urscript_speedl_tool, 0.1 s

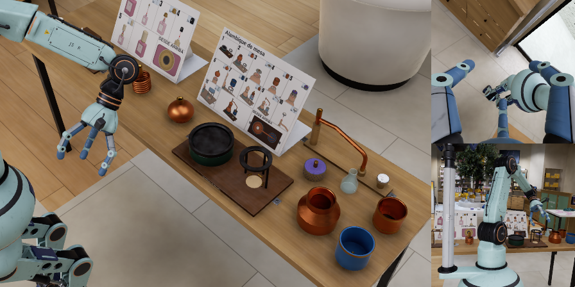R -341 950 829, -43 68 -59, -86 -11 50, 104, tips 0 -63 147, 51 29 148, -51 29 148. Base. Camera 1307, 0 73 68, 100 0 0

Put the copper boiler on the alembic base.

speedl(in_tool([-0.189, -0.143, -0.014, 0.05, -0.72, 0.14]), a=5)
rq_move(57)
set_thumb([0.000, 0.000, 0.000])
set_index([0.000, 0.000, 0.000])
set_middle([0.000, 0.000, 0.000])
set_base([0.000, 0.000, 0.00])
